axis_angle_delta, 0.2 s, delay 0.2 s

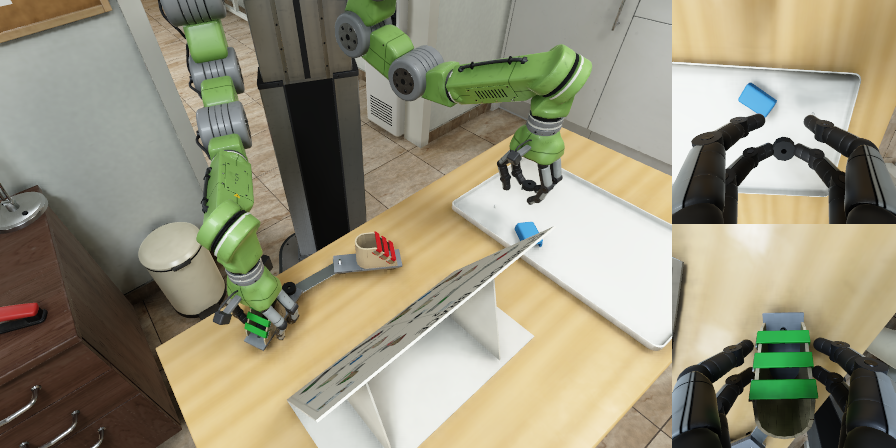R 559 -140 36, 0 1 -100, -55 -83 0, 67, tips 18 -41 147, 18 41 147, -18 41 147, -18 -41 147. L 378 426 109, 0 1 -100, -86 -52 -1, 42, tips 18 29 147, 18 -29 147, -18 -18 145, -18 19 145. Base. Camera 988 15 713, -69 0 -72, 11 99 -10

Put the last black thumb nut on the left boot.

right position: 0.0 0.0 0.0; rotation: 0.09 -0.99 -0.13 0.2; gripper: 6.6; thumb: 0.1 0.0 -0.1; index: 0.0 0.0 0.0; middle: 0.0 0.0 0.0; ring: 0.0 0.0 0.0
left position: 4.7 -9.5 -0.1; rotation: -0.14 -0.03 0.99 4.1; gripper: 4.3; thumb: 0.0 0.0 0.0; index: 0.0 0.0 0.0; middle: 0.0 1.8 -0.7; ring: 0.0 -1.8 -0.7
base: 0.0 0.0 0.0
